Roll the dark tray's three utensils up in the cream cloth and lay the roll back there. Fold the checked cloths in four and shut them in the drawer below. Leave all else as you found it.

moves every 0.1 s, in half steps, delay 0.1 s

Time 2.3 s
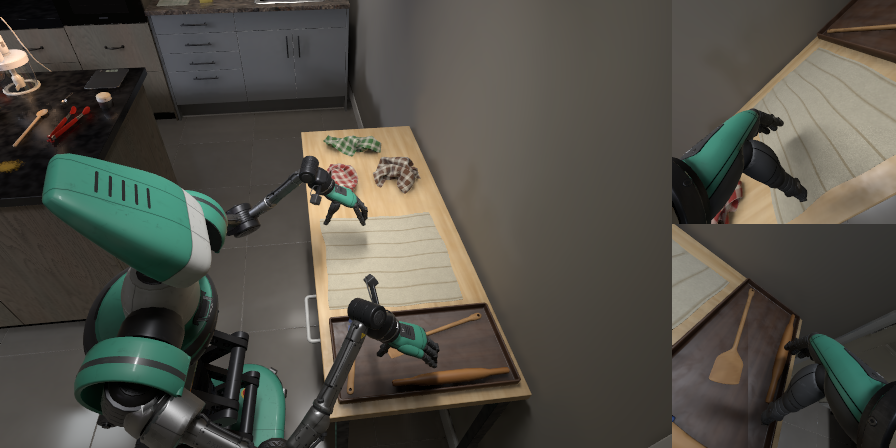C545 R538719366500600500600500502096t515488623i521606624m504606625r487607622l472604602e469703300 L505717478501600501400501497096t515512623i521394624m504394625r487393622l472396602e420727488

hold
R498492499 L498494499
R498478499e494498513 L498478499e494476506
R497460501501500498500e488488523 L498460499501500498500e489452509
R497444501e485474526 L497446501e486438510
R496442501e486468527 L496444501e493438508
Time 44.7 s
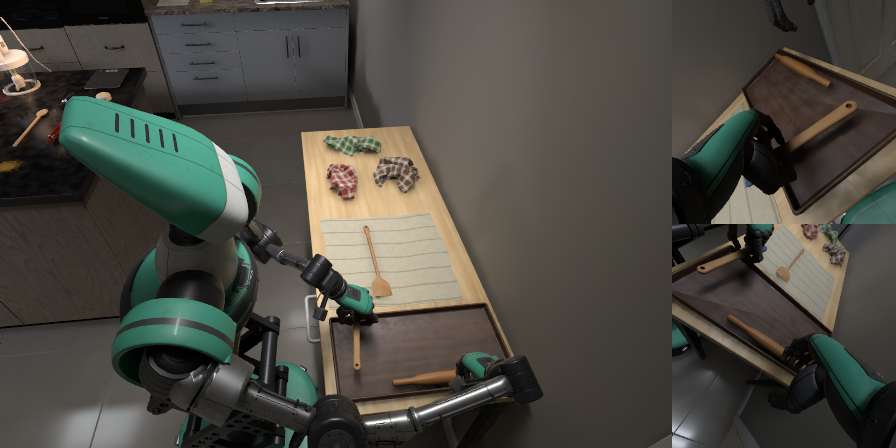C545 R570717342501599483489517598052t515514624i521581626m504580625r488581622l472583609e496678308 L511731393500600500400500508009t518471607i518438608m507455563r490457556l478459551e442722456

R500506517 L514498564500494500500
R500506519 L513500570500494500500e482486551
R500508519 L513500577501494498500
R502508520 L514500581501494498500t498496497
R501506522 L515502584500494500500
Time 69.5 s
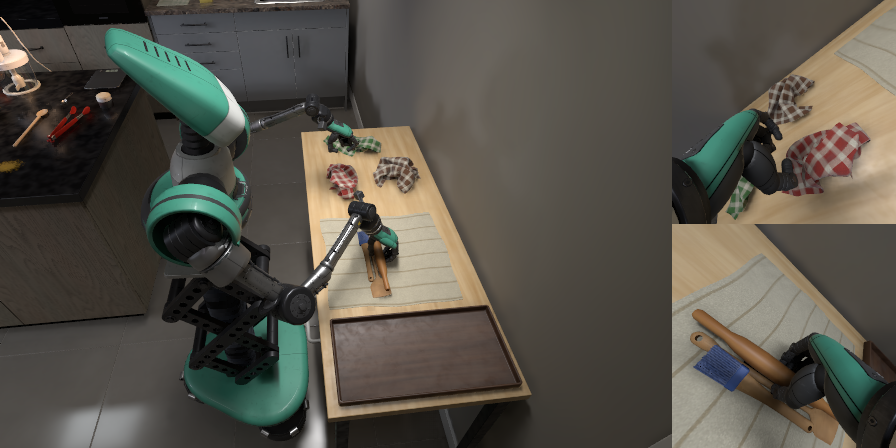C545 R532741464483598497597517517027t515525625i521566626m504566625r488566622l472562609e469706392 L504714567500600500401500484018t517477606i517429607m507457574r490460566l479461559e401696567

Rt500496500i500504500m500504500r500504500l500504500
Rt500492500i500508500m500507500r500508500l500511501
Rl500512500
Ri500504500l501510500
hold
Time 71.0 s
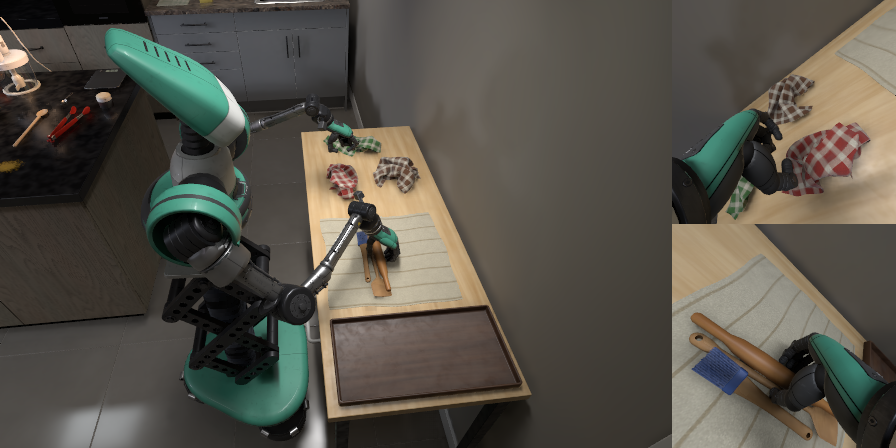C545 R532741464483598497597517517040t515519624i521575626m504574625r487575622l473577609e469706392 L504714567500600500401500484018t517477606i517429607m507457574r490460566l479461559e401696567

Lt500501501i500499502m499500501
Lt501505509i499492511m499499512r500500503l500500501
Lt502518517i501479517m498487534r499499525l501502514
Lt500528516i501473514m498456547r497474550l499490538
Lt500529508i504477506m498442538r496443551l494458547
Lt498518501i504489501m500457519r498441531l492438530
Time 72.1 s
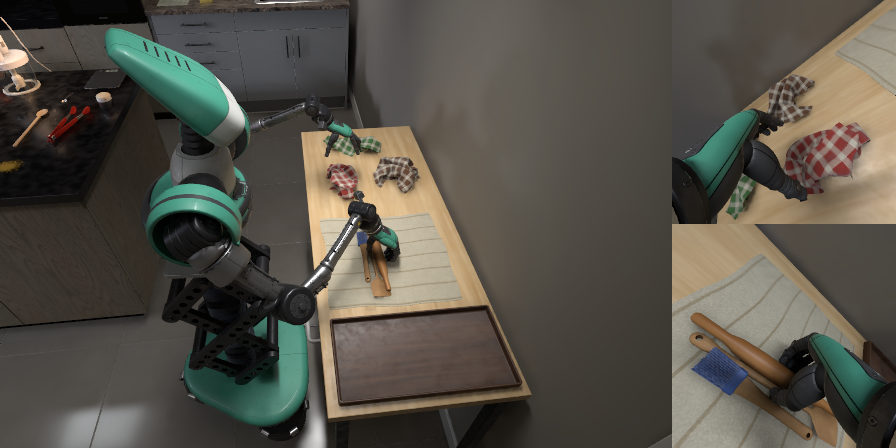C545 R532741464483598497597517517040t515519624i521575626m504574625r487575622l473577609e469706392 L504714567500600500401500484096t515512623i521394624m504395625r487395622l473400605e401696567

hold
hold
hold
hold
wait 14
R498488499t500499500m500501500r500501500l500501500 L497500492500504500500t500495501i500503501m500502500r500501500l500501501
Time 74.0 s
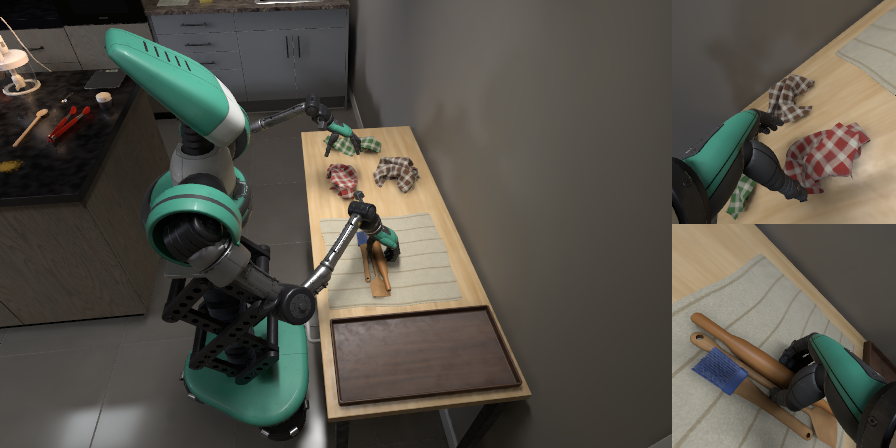C545 R532741464483598497597517517040t515519624i521575626m504574625r487575622l473577609e469706392 L504714567500600500401500484096t515513623i521394624m504394625r487393622l472396602e401696567

R498474499501498498500t500494500i500506500m500507500r500507500l500507500 L495502482500510500500t500488501i500511501m500507500r500507500l500505503
R498460499502498496500t500490500i500509500m500510500r500510500l500510500 L493504471500516500500t500483501i500516501m500512500r500512500l500509504
R497456497500496496500l500508500 L490504463500520500500t500485500i500513500m500512500r500512500l501508504
R493462495500488496500 L488506458500524500500t500493500i500511500m500512500r500512500l501508503
R491474492502480494500 L487506453500528500500t500494500i500506500m500511500r500511500l500508503
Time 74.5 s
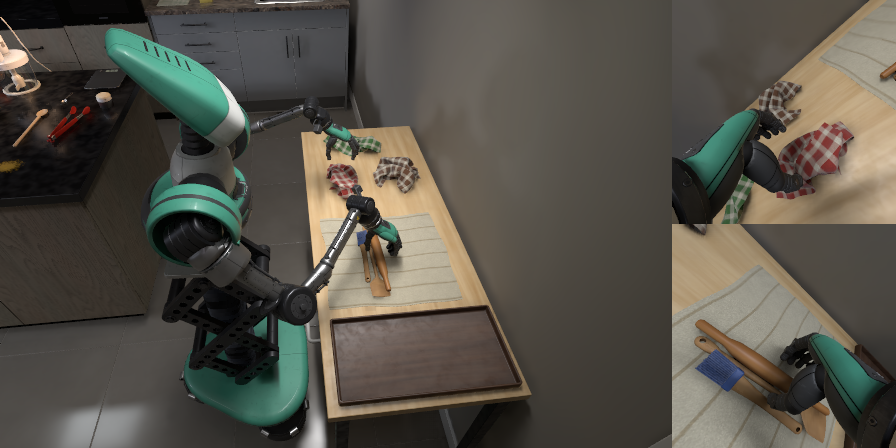C545 R532734464486599497597515519058t515510625i521583626m504583625r487584622l473587609e470705391 L503715560500600500400500496072t515495624i521410625m504406625r487406622l472404607e400697566

R484482487504474495500 L487506449500532500500t500495500i500503500m500501500l500508502
R478486480504470495500i500501500 L484504445500534500500t500489500i500504500m500499500
R472486473503468497500 L484504441500536500500t500499500i500501500m500501500
R469488467503468497500 L485504439498536499500t500497500i500503500m500504500
R465490461503468497500 L483506438498536499500t500504500i500499500m500505500
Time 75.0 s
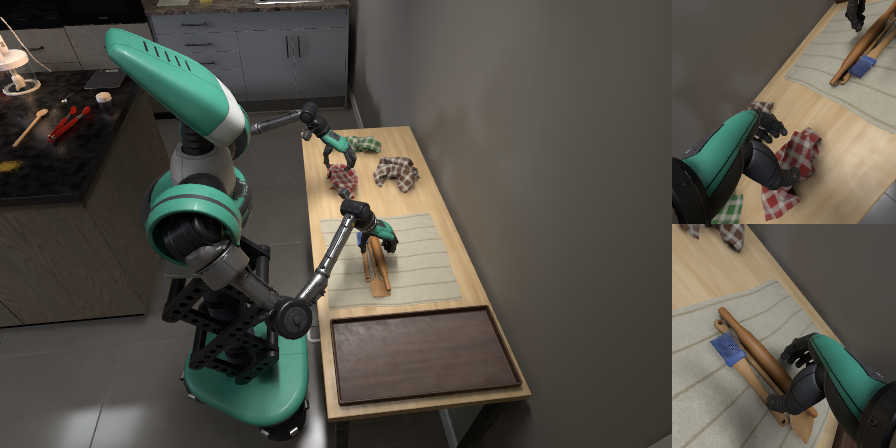C545 R527729459490599497590510543060t515509624i521584626m504584625r487585622l473587609e468705382 L499716546500600501403500525058t515488624i521417625m504412625r487415622l472414609e398697566

R461490459503468497500 L483506438500536500500
R457490458503468497500 L484506436500536500500
R455492457503468497500 L484504436498536499500
R456494455502468494500 L484506436497536501500
R458496456502468494500 L485508439500536500500
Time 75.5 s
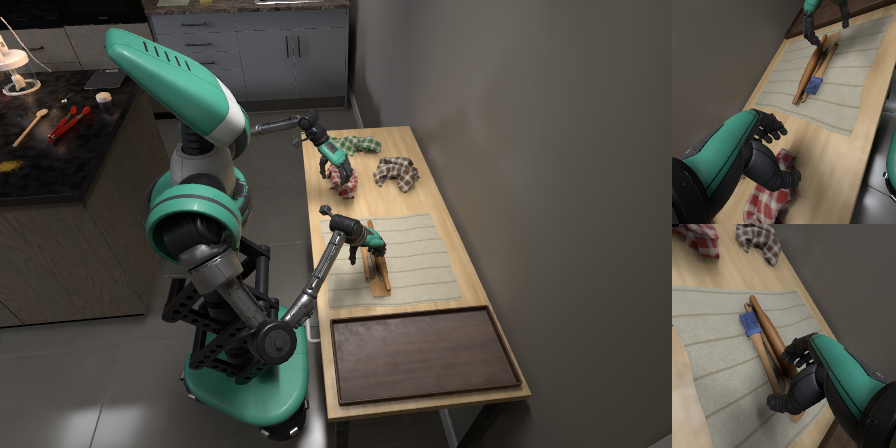C545 R517727448495600498574505567060t515509624i521584626m504584625r487585622l473587609e460703365 L495718530500600500416500555059t515490624i521416625m504416625r487415622l472414609e399696567

R458496460503468497500 L486508442500534500500
R461496464503468497500 L485508444498534499500
R464498467503468497500 L488510447498536499500
R469500471503468499500 L489512450500536500500
R473502477503466499500 L492514453500534500500
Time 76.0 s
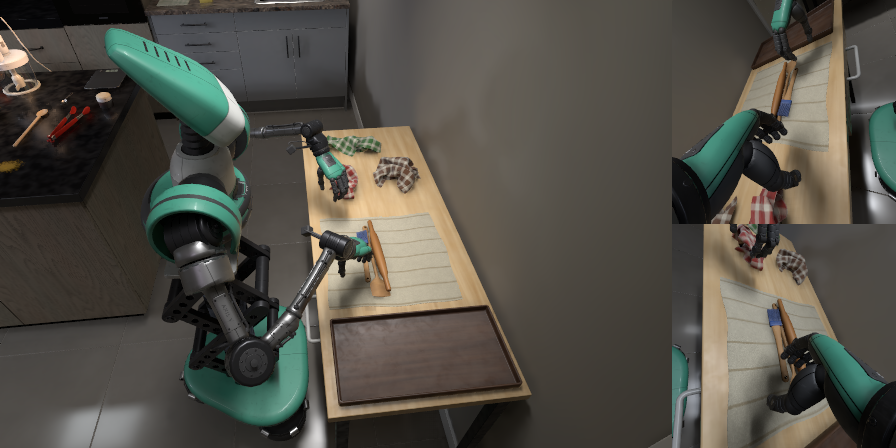C545 R508726439500600499554501584060t515509624i521584626m504584625r487585622l473587609e451697350 L492720516500600500435500576060t515490624i521416625m504416625r487415622l472414609e405695568

R474506480500464500500 L493518456498532499500
R476510481500464500500 L492520457497532501500
R476514481499466502500 L491524459500532500500
R477518483499466502500 L493526460500532500500
R477520483500464500500 L492530462498532499500
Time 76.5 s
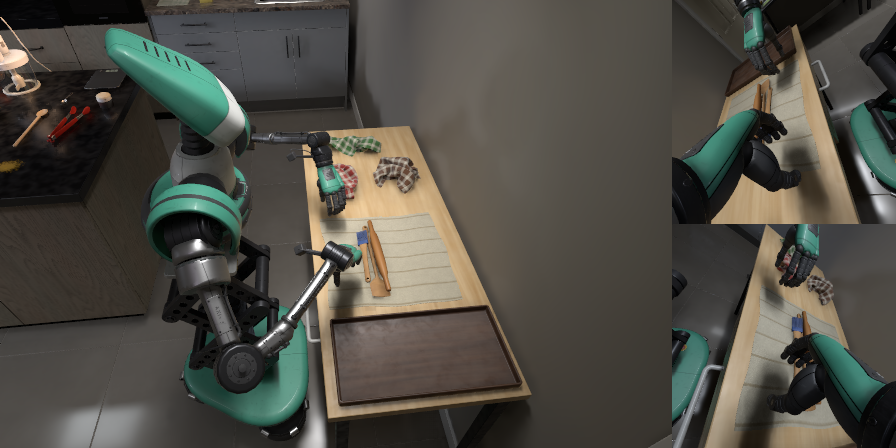C545 R500728433500600500523500597060t515509624i521584626m504584625r487585622l473587609e447692344 L490726504500600501463499593060t515490624i521416625m504416625r487415622l472414609e413698567

R478524484500464500500 L494532465498532499500
R480524487500466500500 L495532467500532500500
R484520491500472500500 L496526474500526500500
R489514495499480502500 L497518481500518500500
R494508499499490502500 L498510490
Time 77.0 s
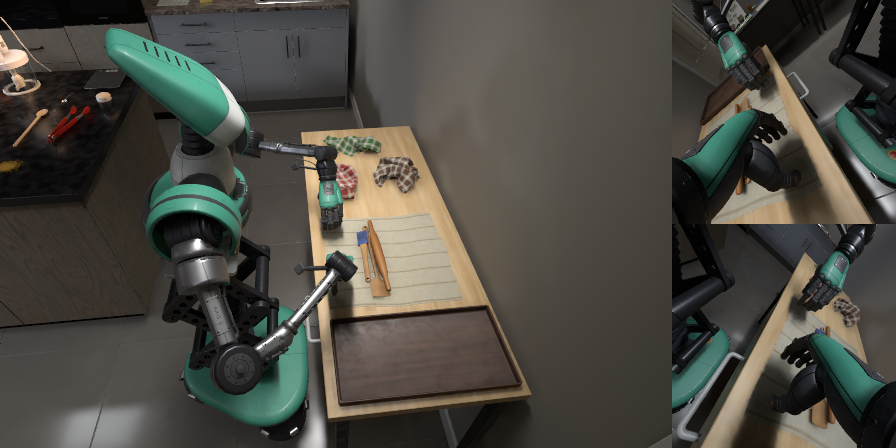C545 R496734430500600500494500600060t515509624i521584626m504584625r487585622l473587609e446690342 L489734496500600500488500599060t515490624i521416625m504416625r487415622l472414609e420702562

hold
L499500502498500499500
hold
hold
R501504498 L502504501
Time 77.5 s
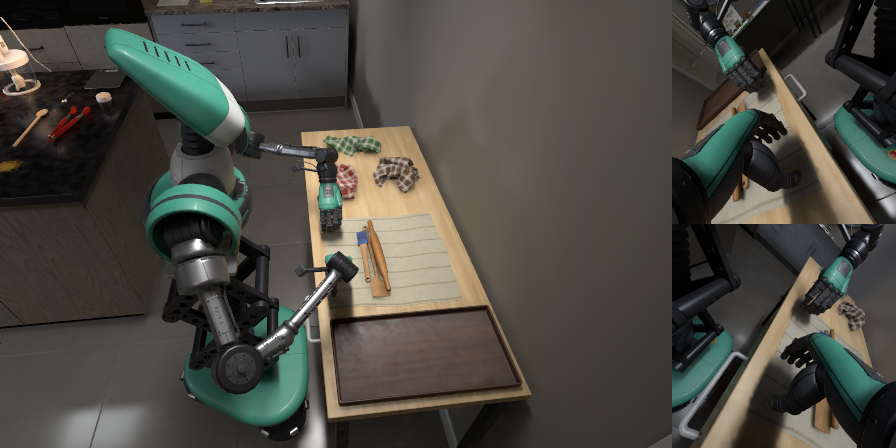C545 R495735430500600500491500600060t515509624i521584626m504584625r487585622l473587609e446691343 L489735495500600500491500600060t515490624i521416625m504416625r487415622l472414609e420703561

R503510499 L502510501
R503518499 L503516499
R502522501 L503520499
R501524498502498501500 L502524501
R501522498 L500522500
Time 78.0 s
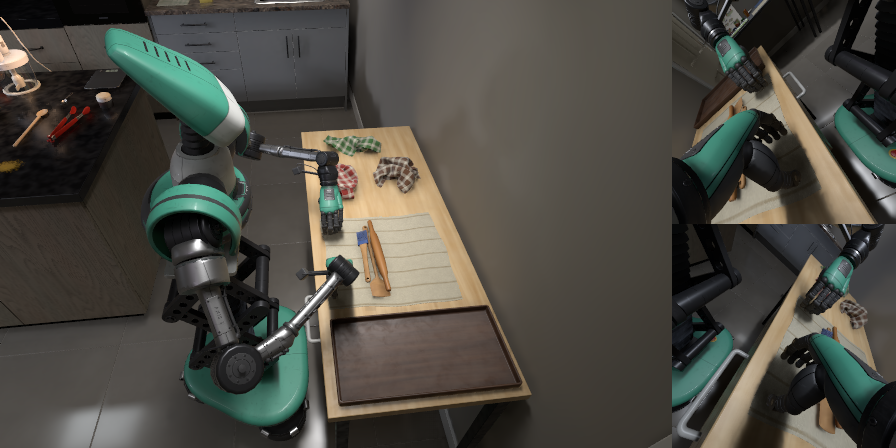C545 R496739430500600500491500600060t515509624i521584626m504584625r487585622l473587609e446692343 L490739495500600500491500600060t515490624i521416625m504416625r487415622l472414609e420703561

R500516500 L501518498
R502512501 L501512498
hold
hold
hold
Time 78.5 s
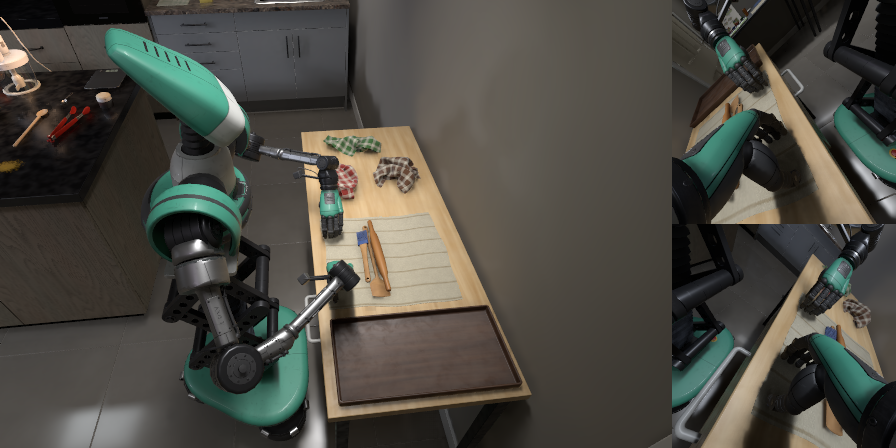C545 R496742430499600500490499600060t515509624i521584626m504584625r487585622l473587609e446693344 L490742495500600500491500600060t515490624i521416625m504416625r487415622l472414609e419704560

R500500500 L500500500
R500502500 L500502500
R500504500 L500504500
R500506500 L500506500
R500506500 L500506500
R500506500 L500504500
L500506500
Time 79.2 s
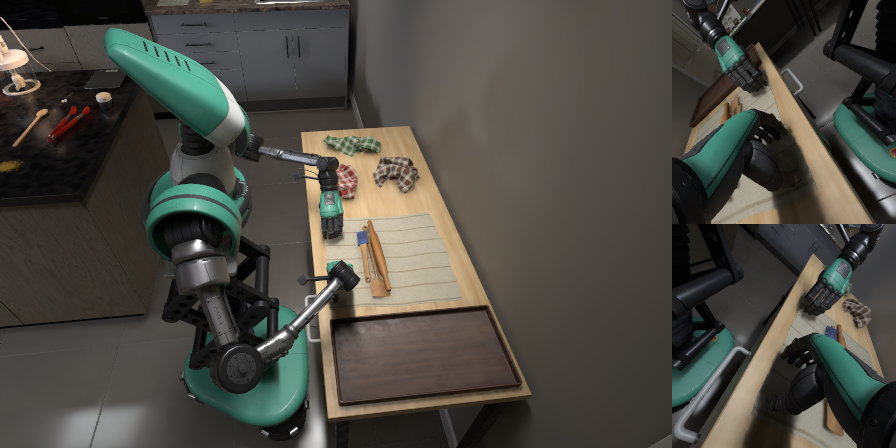C545 R496743430499600501490499600060t515509624i521584626m504584625r487585622l473587609e446693344 L490743495500600500491500600059t515490624i521416625m504416625r487415622l472414609e419704560

Rt500501500
R500506500500500500500
Ri500500499m500501500
Lt500500501m500499501
Rt500502500
R501504498500500500500
R500504500t500506500i500494500m500496500r500495500l500495500 Lt500496500i500505500m500505500r500505500l500505500
R501504503 L501504498
R499504506r500495500l500495500 L502504496i500505500m500505500r500505500l500505500
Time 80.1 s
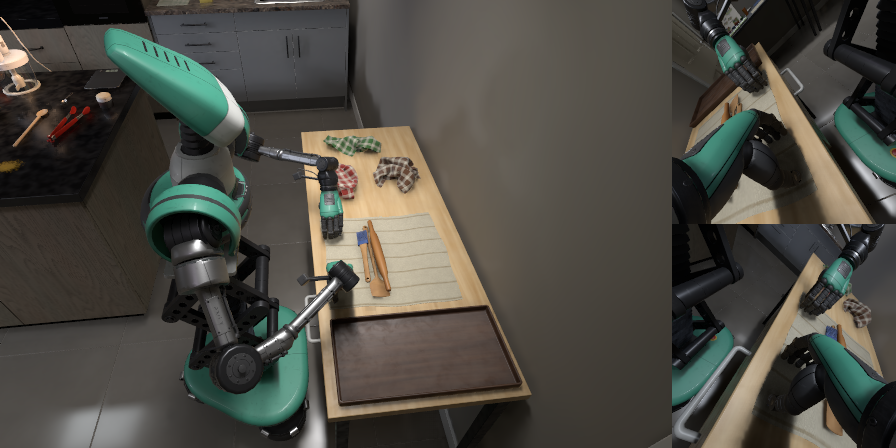C545 R496743430500600500491500600060t515509624i521583625m504584625r487584622l473586609e446693344 L490743495500600500491500600059t515491625i521417625m504416625r487416622l472415609e419704560

R499506506t500505500i500495500m500495500r500495500l500495500 L500504496t500496500i500505500m500505500r500505500l500505500
R499504506t500505500m500495500r500495500l500495500 L500504496t500496500i500505500m500505500r500505500l500505500
R499504506i500496500m500495500r500495500l500495500 L501504494t500496500i500505500m500505500r500505500l500505500
R499504506t500505500i500496500m500495500r500495500l500495500 L501504494t500495500i500505500m500505500r500505500l500505500
R500504504t500505500m500495500r500495500l500495500 L500506496t500495500i500505500m500505500r500505500l500505500
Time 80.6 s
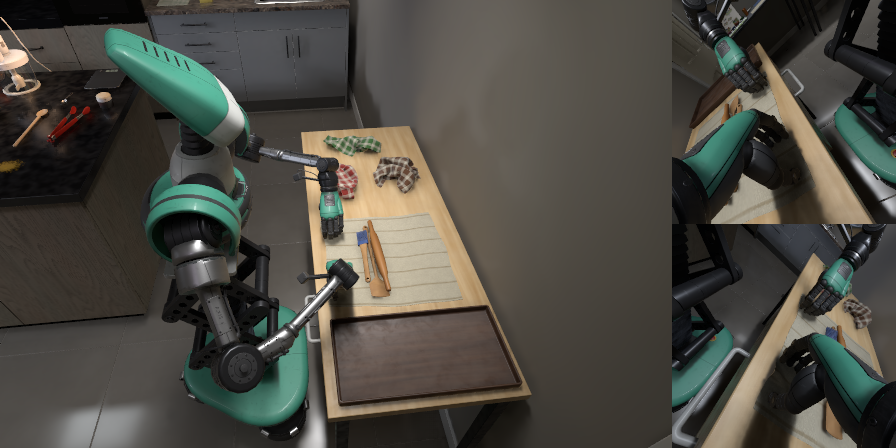C545 R496743431500600500491500600049t515513624i521575625m504578625r488576622l473577609e446694345 L490743493500600500491500600049t515487625i521424625m504422625r488424622l472423609e420705559

R499504506t500505500i500497501m500495500r500495500l500495500 L500506496t500495500i500505500m500505500r500505500l500505500
R499506506t500505500i500497501m500495500r500495500l500495500 L500504496t500495500i500505500m500505500r500505500l500505500
R499504506t500505500i500496500m500495500r500495500l500495500 L502504496t501494500i500505500m500505500r500505500l500505500
R499506506t500506500i500495500m500495500r500495500l500495500 L502504496t501494500i500505500m500505500r500505500l500505500
R499506506t501506500i500495500m500495500r500495500l500495500 L500506496t501494500i500505500m500505500r500505500l500505500
